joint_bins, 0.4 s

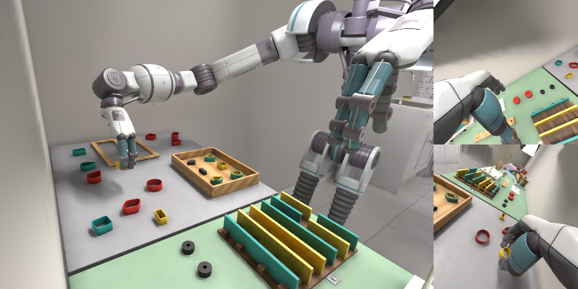R joints 62 41 -47 69 92 -76 -68, 762 -303 88, 1 -1 -100, 18 98 -1, 24, tips 22 36 152, 34 80 154, 9 81 154. L joints 58 61 -35 128 52 -90 50, 598 280 332, 0 0 -100, -100 0 0, 119, tips 22 14 152, 30 -130 154, 6 -130 154. Torso joints 547. Base. Camera 991 404 416, -61 -72 -34, -78 63 7

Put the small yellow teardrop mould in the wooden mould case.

104 158 130 181 144 122 118 18 128 129 128 128 126 128 128 127 128 128 128 128 128 128 128 128 255 128 128 128 128 128 128 128 128 128 128 128 128 128
